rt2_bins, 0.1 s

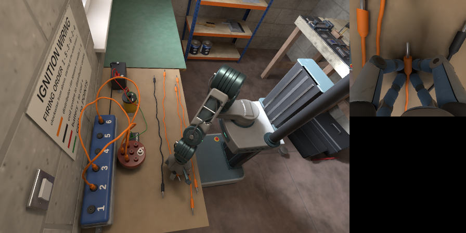R 472 238 838, 0 1 -100, 82 -57 -1, 24, tips 0 -23 157, 24 0 157, 0 20 157, -19 0 157. Base. Camera 638 479 1715, -20 -53 -83, -98 15 14

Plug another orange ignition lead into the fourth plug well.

0 128 128 128 128 128 128 223 128 128 128 128 128 128 128 127 128 129 128 128 128 128 128
